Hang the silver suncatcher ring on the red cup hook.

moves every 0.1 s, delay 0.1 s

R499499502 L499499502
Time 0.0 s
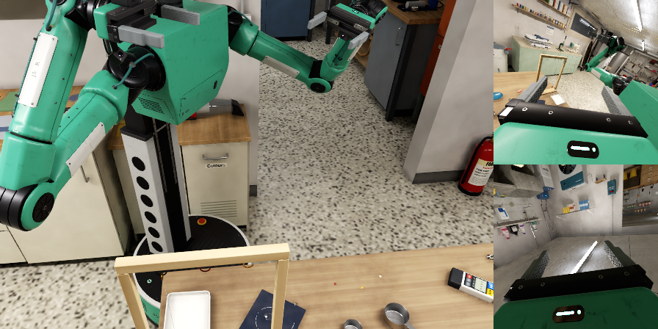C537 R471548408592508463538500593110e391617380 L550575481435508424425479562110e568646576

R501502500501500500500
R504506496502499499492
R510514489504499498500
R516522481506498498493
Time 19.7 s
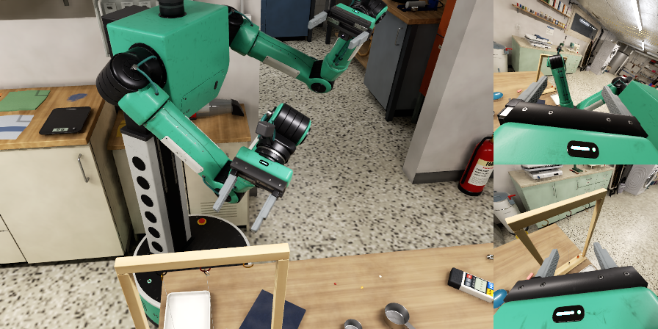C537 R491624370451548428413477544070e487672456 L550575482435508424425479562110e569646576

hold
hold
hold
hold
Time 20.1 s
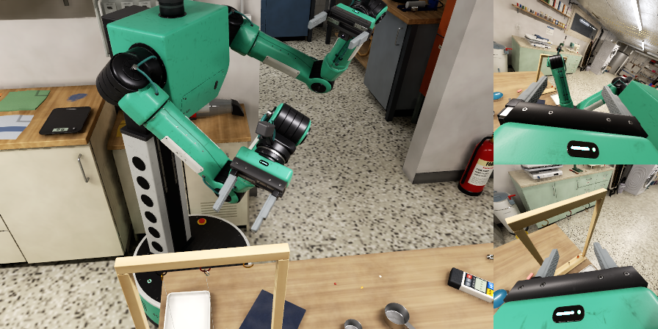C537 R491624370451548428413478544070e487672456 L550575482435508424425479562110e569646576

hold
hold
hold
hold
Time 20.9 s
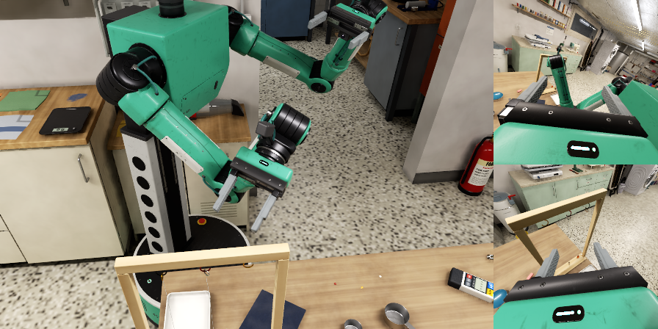C537 R491624370451548428413477544070e487672456 L550575482435508424425479562110e569646576

hold
hold
hold
hold
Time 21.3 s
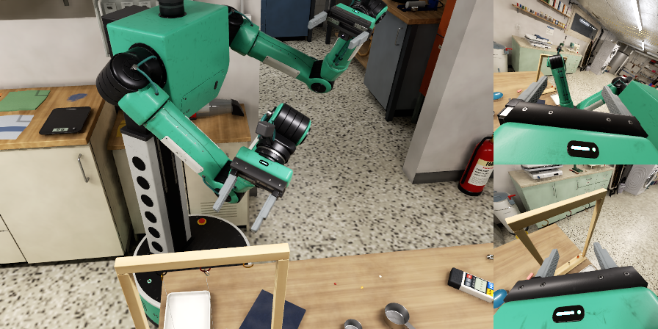C537 R491624370451548428413477544070e487672456 L550575482435508424425479562110e569646576

hold
hold
hold
hold
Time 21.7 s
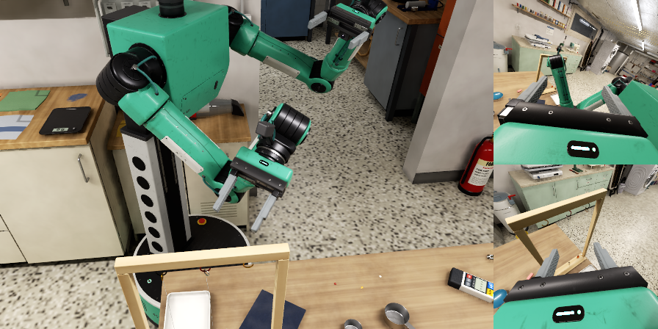C537 R491624370451548428413477544070e487672456 L550575482435508424425479562110e569646576

hold
hold
hold
hold
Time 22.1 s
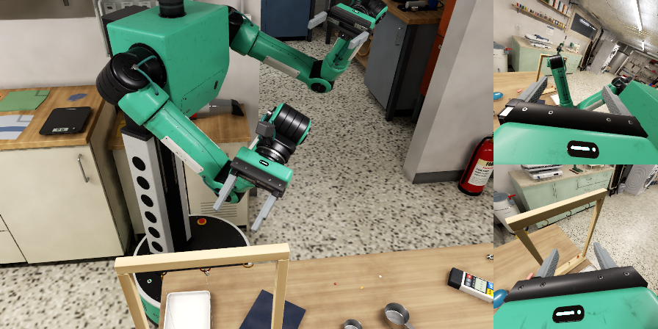C537 R491624370451548428413477544070e487672456 L550575482435508424425479562110e569646576

hold
hold
hold
hold
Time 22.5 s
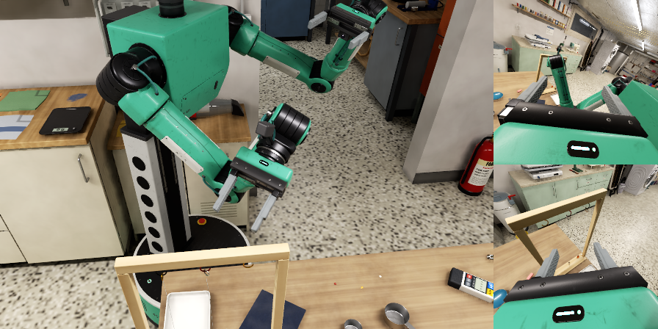C537 R491624370451548428413477544070e487672456 L550575482435508424425479562110e569646576

hold
hold
hold
hold
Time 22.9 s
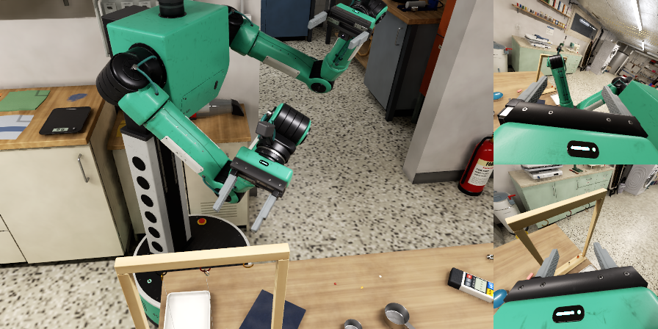C537 R491624370451548428413477544070e487672456 L550575482435508424425479562110e569646576

hold
hold
hold
hold
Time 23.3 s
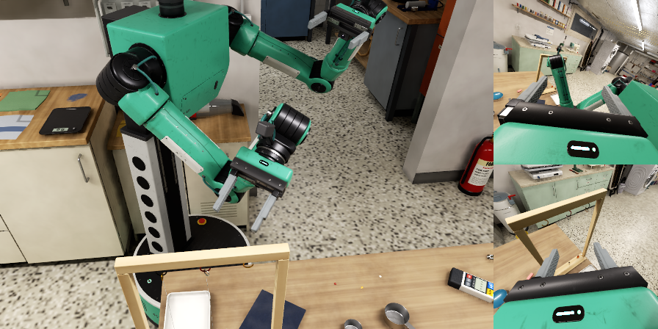C537 R491624370451548428413477544070e487672456 L550575482435508424425479562110e569646576

hold
hold
hold
hold
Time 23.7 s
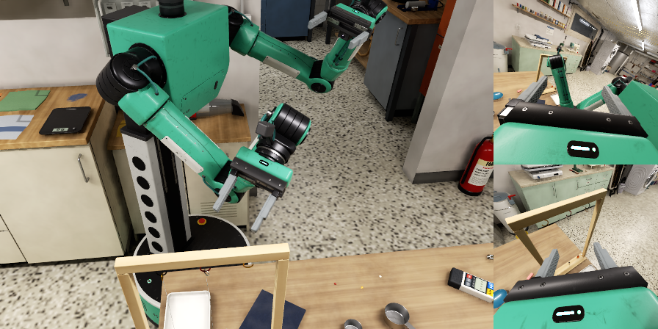C537 R491624370451548428413477544070e487672456 L550575482435508424425479562110e569646576

hold
hold
hold
hold
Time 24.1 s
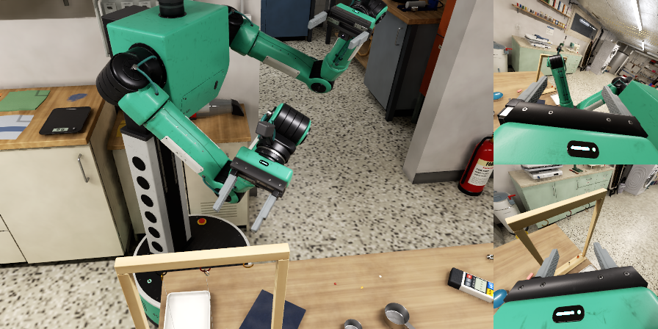C537 R491624370451548428413477544070e487672456 L550575482435508424425479562110e569646576

hold
hold
hold
hold
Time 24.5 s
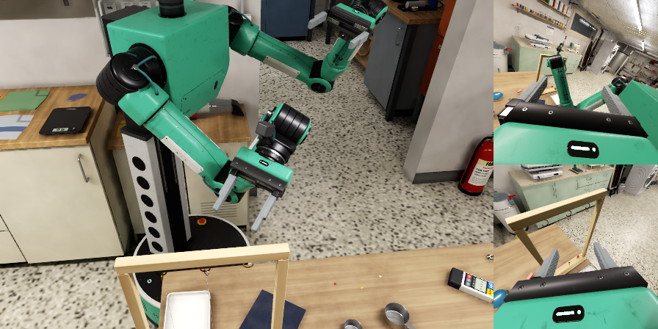C537 R491624370451548428413477544070e487672456 L550575482435508424425479562110e569646576

hold
hold
hold
hold
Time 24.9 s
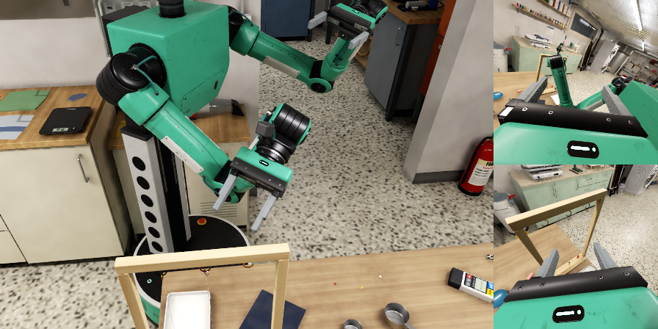C537 R491624370451548428413477544070e487672456 L550575482435508424425479562110e569646576

hold
hold
hold
hold
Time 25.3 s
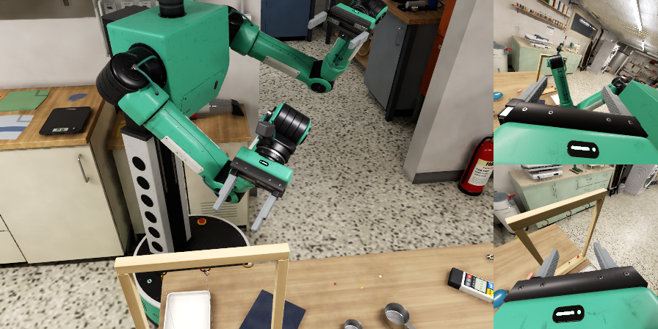C537 R491624370451548428413477544070e487672456 L550575482435508424425479562110e569646576

hold
hold
hold
hold
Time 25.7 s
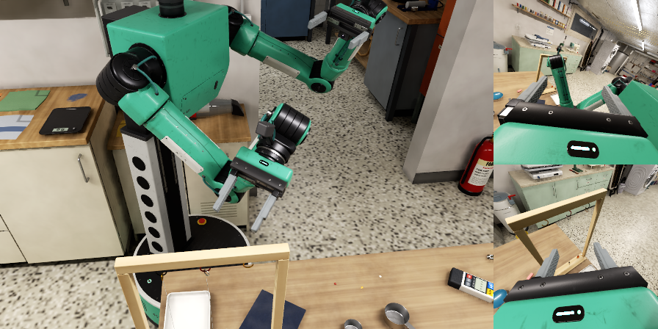C537 R491624370451548428413477544070e487672456 L550575482435508424425479562110e569646576

hold
hold
hold
hold
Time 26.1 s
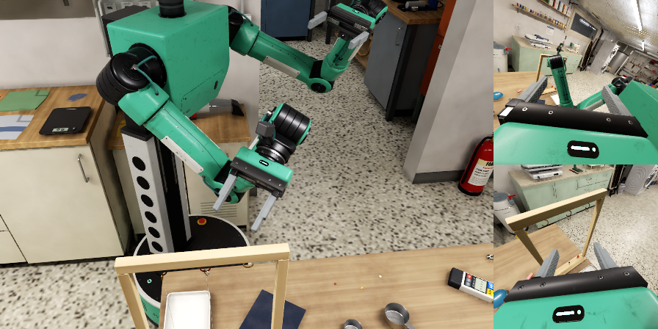C537 R491624370451548428413477544070e487672456 L550575482435508424425479562110e569646576

hold
hold
hold
hold
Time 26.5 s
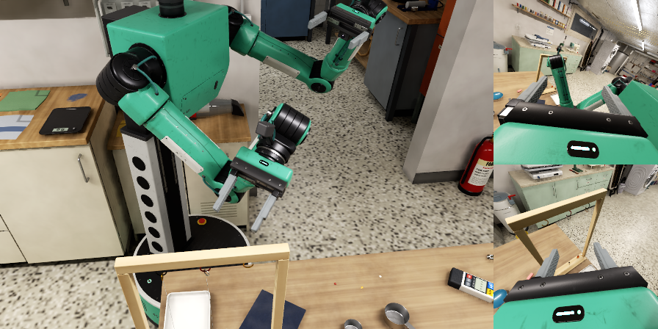C537 R491624370451548428413477544070e487672456 L550575482435508424425479562110e569646576

done
